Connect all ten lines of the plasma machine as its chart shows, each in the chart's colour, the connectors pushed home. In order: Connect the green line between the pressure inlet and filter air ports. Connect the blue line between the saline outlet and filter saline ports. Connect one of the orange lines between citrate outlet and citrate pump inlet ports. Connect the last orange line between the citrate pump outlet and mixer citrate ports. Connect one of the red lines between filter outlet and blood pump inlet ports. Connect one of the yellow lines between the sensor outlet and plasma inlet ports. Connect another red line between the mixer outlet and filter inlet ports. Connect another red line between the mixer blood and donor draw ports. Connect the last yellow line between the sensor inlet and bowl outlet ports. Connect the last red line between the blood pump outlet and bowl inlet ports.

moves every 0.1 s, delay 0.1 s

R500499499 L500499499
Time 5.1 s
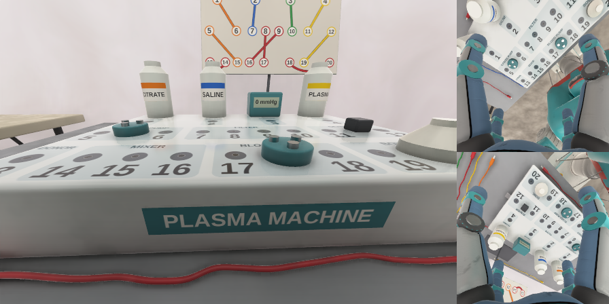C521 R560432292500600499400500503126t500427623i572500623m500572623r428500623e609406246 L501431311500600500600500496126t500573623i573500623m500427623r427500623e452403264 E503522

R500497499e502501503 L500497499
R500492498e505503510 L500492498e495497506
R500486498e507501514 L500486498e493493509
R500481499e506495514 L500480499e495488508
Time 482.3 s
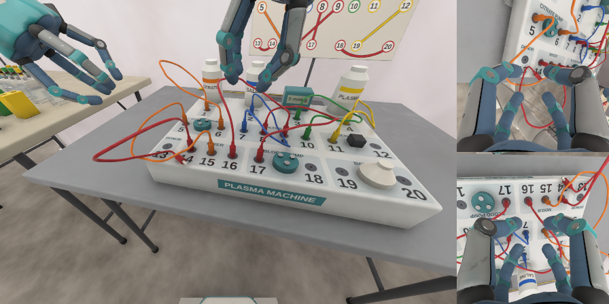C540 R508514306480598505446485583040t500473623i527500623m500527623r473500623e586436293 L448520318558580517543453577040t500526623i527500624m500473623r473500623e370447263 E500541

R470495496492500504500 L467477499495500508500
R461494496490501506500 L459473498493500510500
R457494496489501506500 L464476498494500509500e497487486
R456495497488501507500 L475483499496500507500
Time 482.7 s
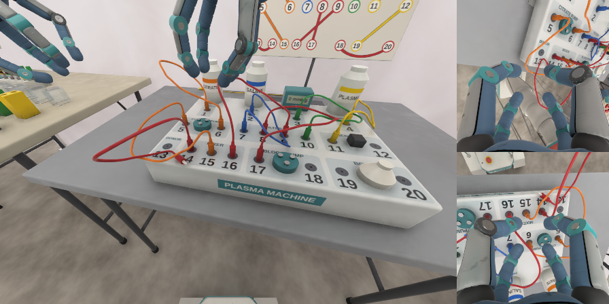C540 R493512304473596492447492585040t500473623i527500623m500527623r473500623e579440296 L432511317547588510548465580042t500527623i528500624m500473623r472500623e367443257 E500541

R457499498487500507500 L487490499498500504500
R457504498487500507500e466526505
R457508497488501507500
R458510497490501506500
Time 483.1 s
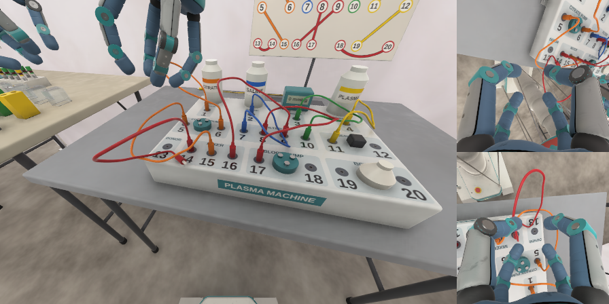C540 R474513303464589474448504585040t500473623i527500623m500527623r473500623e565451298 L428508317543590508550469581042t500527623i528500624m500472623r472500623e367440254 E500541

R464514495493501504500
R471517493496500503500
R482524491498500502500
R492531488
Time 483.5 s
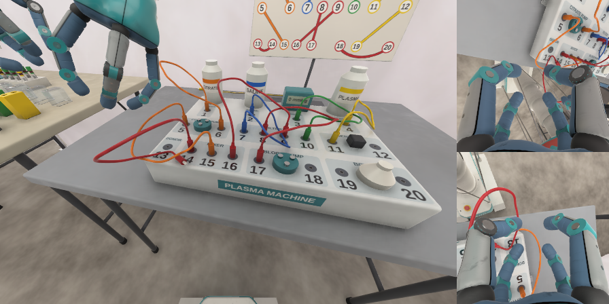C540 R459521300459584465448510585040t500473623i527500623m500527623r473500623e551462297 L428508317543590508550469581042t500527623i528500624m500472623r472500623e367440254 E500541

R497532487
R498531487
R498526488
R498521489
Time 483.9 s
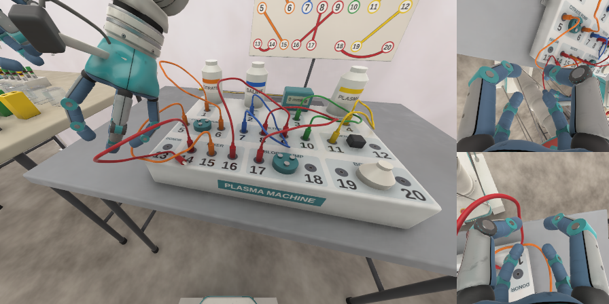C540 R457535295459584465448510585040t500473623i527500623m500527623r473500623e548471296 L428508317543590508550469581042t500527623i528500624m500472623r472500623e367440254 E500541

R498518490e497507498
R499517490
R499513493
R500509495
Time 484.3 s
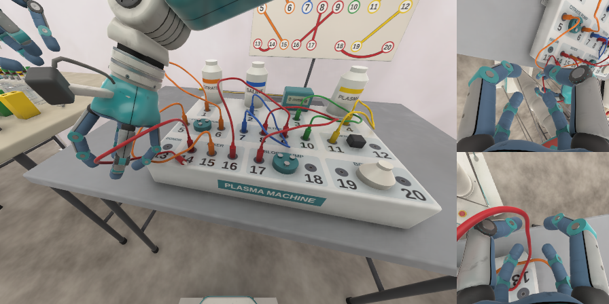C540 R457543291458584465448510585040t500473623i527500623m500527623r473500623e547475295 L428508317543590508550469581042t500527623i528500624m500472623r472500623e367440254 E500541

R500503497
hold
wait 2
Rt500505500i495500500m500495500r506500500
hold
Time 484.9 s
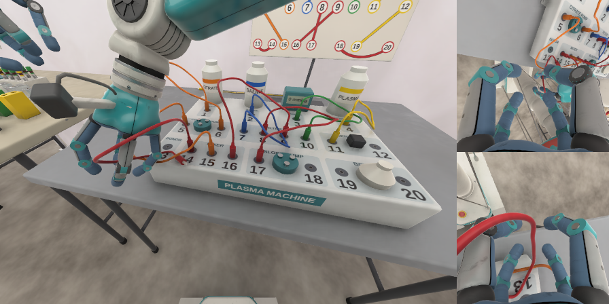C540 R456545290458584465448510585040t500473623i527500623m500527623r473500623e547476295 L428508317543590508550469581042t500527623i528500624m500472623r472500623e367440254 E500541

Rt500505500i494500500m500495500r506500500
Rt500505500i494500500m500495500r506500500
Rt500505500i494500500m500495500r506500500
Rt500505500i494500500m500495500r506500500
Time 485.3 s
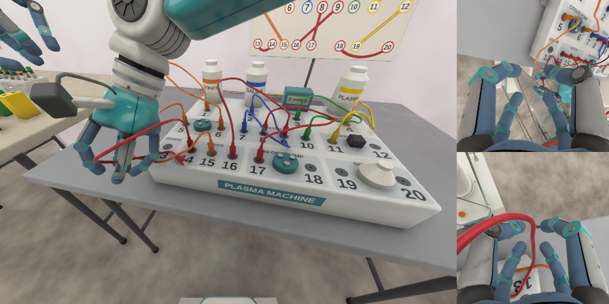C540 R456545290458584465448510585028t500479623i521500623m500521623r480500624e547476295 L428508317543590508550469581042t500527623i528500624m500472623r472500623e367440254 E500541

Rt500505500i494500500m500495500r506500500
Rt500505500i494500500m500495500r506500500
Rt500505500i494500500m500495500r506500500
Rt500505500i494500499m500494500r507500499
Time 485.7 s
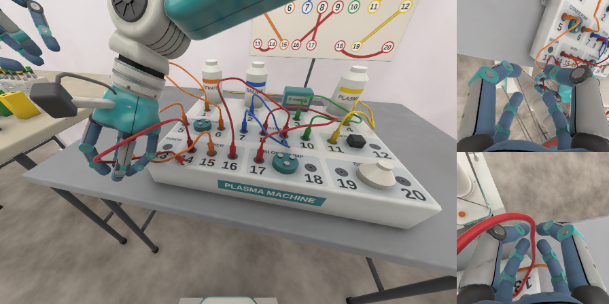C540 R456545290458584465448510585017t500486623i514500624m500516623r486500624e547476295 L428508317543590508550469581042t500527623i528500624m500472623r472500623e367440254 E500541

Rt500505500i494500499m500494500r507500499
Rt500505500i494500500m500494500r506500500
Rt500505500i495500500m500494500r506500500
Rt500506499i495500499m500493499
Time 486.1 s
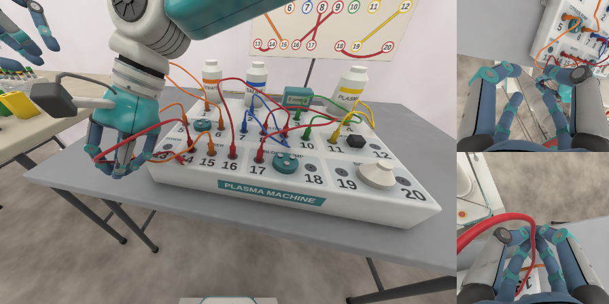C540 R456545290458584465448510585005t500491624i508500624m500510624r493500624e547476295 L428508317543590508550469581042t500527623i528500624m500472623r472500623e367440254 E500541

R500497499t500504498m500495497r506500497
R500493500t500507497i491500496m500491496r510500495
R501487500
R501480500m500491496
